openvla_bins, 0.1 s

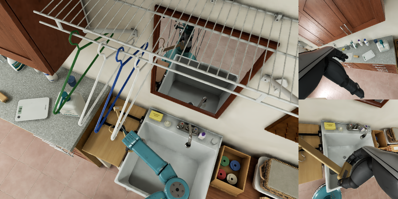R -88 265 1117, -47 51 72, 82 -3 56, 54, tips 14 12 124, 21 80 125, 4 81 125. L -722 196 480, -2 46 89, 34 84 -43, 96, tips 15 12 123, 21 -106 124, 4 -106 125. Camera 2272, 2 -46 -89

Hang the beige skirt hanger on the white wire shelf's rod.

132 125 111 128 129 142 102 129 128 129 128 128 128 128 128 128 128 128 128 128 128 128 255 128 128 128 128 128 128 128 128 128
